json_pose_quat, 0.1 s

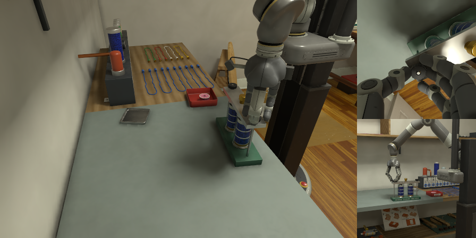R 441 425 189, 0 0 -100, -62 -79 0, 25, tips 0 -21 175, 30 14 176, 0 27 179, -30 14 175. Base. Camera 781 907 548, -19 -81 -56, -97 23 -1
{"arm": {"position": [0.441, 0.425, 0.189], "rotation": [0.001, -0.945, 0.327, 0.001], "gripper": 0.025, "thumb": [0.000, -0.021, 0.175], "index": [0.030, 0.014, 0.176], "middle": [0.000, 0.027, 0.179], "ring": [-0.030, 0.014, 0.175]}, "base": [0.000, 0.000, 0.000]}

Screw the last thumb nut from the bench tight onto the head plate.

{"arm": {"position": [0.441, 0.424, 0.189], "rotation": [0.001, -0.944, 0.329, 0.001], "thumb": [0.000, -0.022, 0.175], "index": [0.030, 0.015, 0.176], "middle": [0.000, 0.028, 0.179], "ring": [-0.030, 0.015, 0.176]}, "base": [0.000, 0.000, 0.001]}
